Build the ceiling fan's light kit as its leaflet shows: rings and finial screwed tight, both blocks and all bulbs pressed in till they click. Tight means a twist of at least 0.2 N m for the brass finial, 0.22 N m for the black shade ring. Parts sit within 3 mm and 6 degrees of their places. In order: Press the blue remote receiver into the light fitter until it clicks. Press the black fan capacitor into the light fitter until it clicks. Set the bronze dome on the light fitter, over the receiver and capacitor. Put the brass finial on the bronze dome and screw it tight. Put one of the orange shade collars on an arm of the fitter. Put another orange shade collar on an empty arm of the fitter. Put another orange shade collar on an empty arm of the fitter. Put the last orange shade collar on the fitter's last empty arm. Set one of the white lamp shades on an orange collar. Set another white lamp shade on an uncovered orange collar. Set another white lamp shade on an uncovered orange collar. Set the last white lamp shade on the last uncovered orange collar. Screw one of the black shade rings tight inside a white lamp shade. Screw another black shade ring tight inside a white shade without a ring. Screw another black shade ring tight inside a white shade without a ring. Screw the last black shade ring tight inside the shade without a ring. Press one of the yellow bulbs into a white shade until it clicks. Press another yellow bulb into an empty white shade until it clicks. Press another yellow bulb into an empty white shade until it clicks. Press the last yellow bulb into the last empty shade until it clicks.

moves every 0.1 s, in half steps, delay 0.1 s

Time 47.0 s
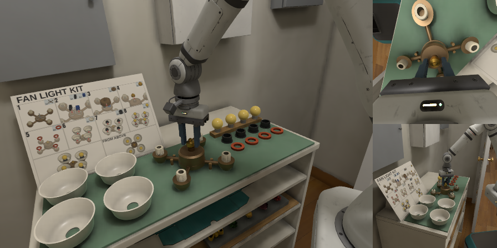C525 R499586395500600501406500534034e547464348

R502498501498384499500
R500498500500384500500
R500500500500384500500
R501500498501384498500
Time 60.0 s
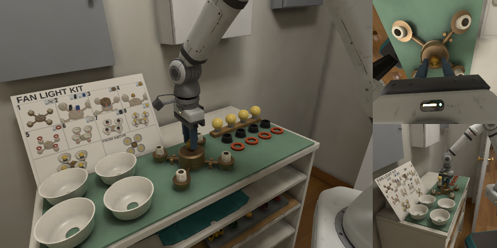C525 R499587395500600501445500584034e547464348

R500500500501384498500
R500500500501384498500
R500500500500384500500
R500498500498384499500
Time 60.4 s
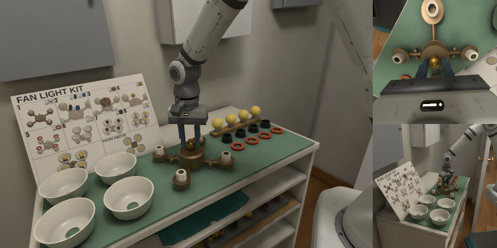C525 R498587395501600501401501512034e547464348

R501498498499382497500
R500500500500382500500
R500500500500384500500
R502500501500384500500
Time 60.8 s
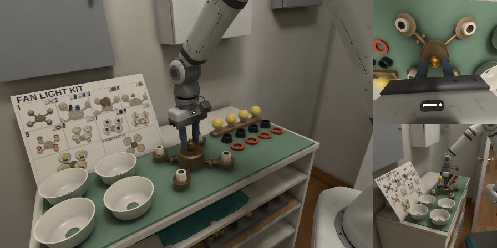C525 R499587395500600500427501432034e547464348

R500500500501384498500
R500500500501384498500
R500500500500382500500
R501500498500382500500
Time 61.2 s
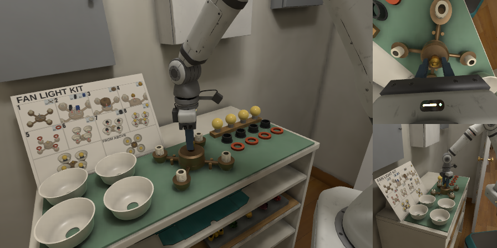C525 R498587395501600501505501400034e547464348

R501498498500384500500
R500498500501384498500
R499500502501384498500
R500500500500384500500
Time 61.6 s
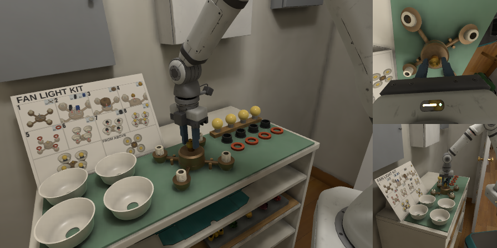C525 R499586395501600501580500440034e547464348

R500500500500392500500
R502500501500432500500
R500500500500474500500
hold
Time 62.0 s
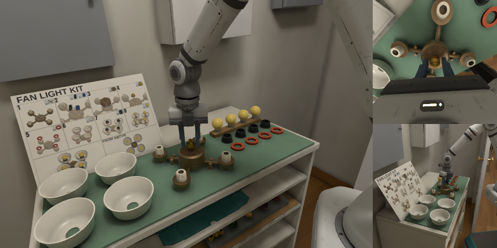C525 R499587396501600501600500498034e547464348

hold
R500500500500500500466
hold
hold
hold
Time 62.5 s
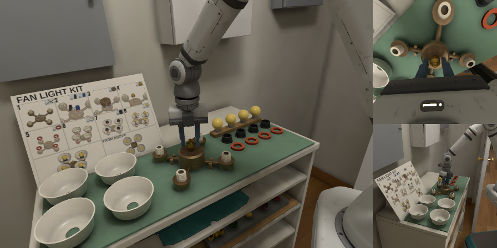C525 R499587395500600501600500499029e547464348

hold
hold
R500498500500510500500
R500498500500550500500
